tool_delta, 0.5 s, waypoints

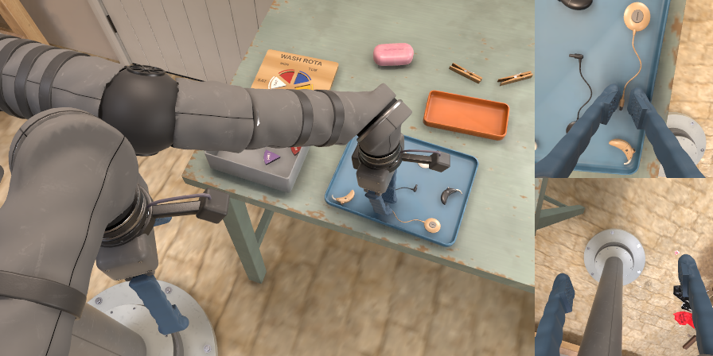R -180 557 189, 0 100 0, 24 0 -97, 124. L 140 832 396, 15 99 -8, -45 0 -89, 11. Camera 858, -8 87 48, 100 10 0

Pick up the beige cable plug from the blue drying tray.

R500500500 L500499505500500501503
